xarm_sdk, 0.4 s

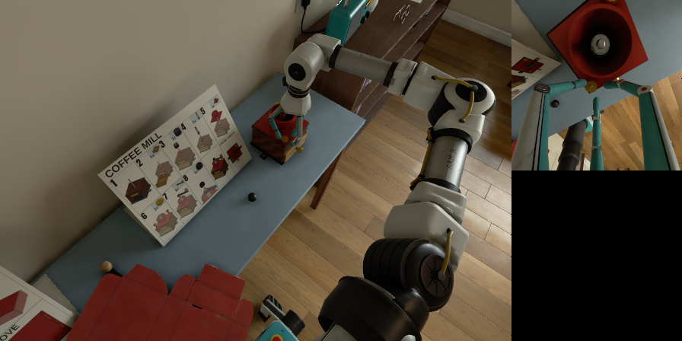R 481 -449 129, 0 1 -100, -83 -56 0, 37, tips 0 -30 201, 18 11 199, -20 11 199. Base. Camera 129 75 919, 36 -38 -85, -70 -72 3
arm.set_servo_cartesian([480.6, -449.4, 128.7, -179.8, 0.5, -55.8])
arm.set_gripper_position(179)
arm.move_thumb(0.0, -29.8, 200.7)
arm.move_index(18.2, 11.5, 199.1)
arm.move_middle(-20.3, 11.4, 199.3)
base.move(0.0, 0.0, 0.0)

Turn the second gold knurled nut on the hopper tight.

arm.set_servo_cartesian([491.4, -412.9, 122.4, -180.1, 0.5, -79.5])
arm.set_gripper_position(160)
arm.move_thumb(0.0, -22.7, 198.8)
arm.move_index(20.2, 11.4, 199.1)
arm.move_middle(-17.3, 13.1, 199.0)
base.move(0.0, -3.0, -0.1)
